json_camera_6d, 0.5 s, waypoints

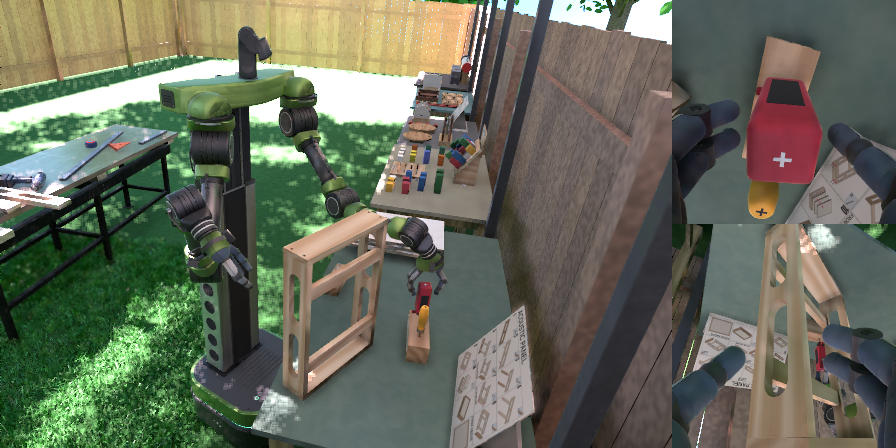R -231 133 1143, 51 69 51, -30 -41 86, 55, tips 0 -37 145, 12 35 146, -12 36 147. L 303 226 1528, -6 88 47, 100 5 2, 63, tips 0 41 146, 12 -39 146, -12 -39 146. Base. Camera 1867, 6 -89 -46
{"right": {"position": [-0.231, 0.133, 1.143], "rotation": [-0.805, 0.593, -0.005, -0.305, -0.407, 0.861], "gripper": 0.055, "thumb": [0.000, -0.037, 0.145], "index": [0.012, 0.035, 0.146], "middle": [-0.012, 0.036, 0.147]}, "left": {"position": [0.303, 0.226, 1.528], "rotation": [0.003, -0.475, 0.880, 0.998, 0.050, 0.024], "gripper": 0.063, "thumb": [0.000, 0.041, 0.146], "index": [0.012, -0.039, 0.146], "middle": [-0.012, -0.039, 0.146]}, "base": [0.000, 0.000, 0.000]}

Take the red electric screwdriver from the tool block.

{"right": {"position": [-0.231, 0.133, 1.143], "rotation": [-0.805, 0.593, -0.004, -0.305, -0.407, 0.861], "gripper": 0.055, "thumb": [0.000, -0.036, 0.145], "index": [0.012, 0.035, 0.146], "middle": [-0.012, 0.036, 0.147]}, "left": {"position": [0.300, 0.278, 1.556], "rotation": [0.003, -0.475, 0.880, 0.999, 0.047, 0.023], "gripper": 0.063, "thumb": [0.000, 0.041, 0.146], "index": [0.012, -0.039, 0.146], "middle": [-0.012, -0.039, 0.146]}, "base": [0.000, 0.000, 0.000]}
